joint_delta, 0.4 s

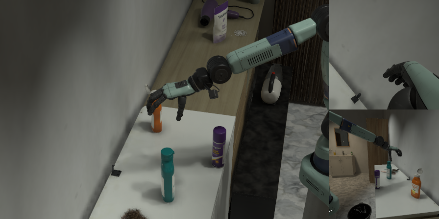R joints -29 16 36 99 -5 9 -5, 299 555 263, 14 36 -92, 34 86 39, 89, tips 15 -5 125, 21 99 125, 4 99 125, -13 99 121, -27 95 107. Camera -974 1284 1389, 69 -40 -60, -51 -86 -2

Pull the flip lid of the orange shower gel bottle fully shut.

R729603673452508528359499t500501500i500500500m500500500r500500500l499504498
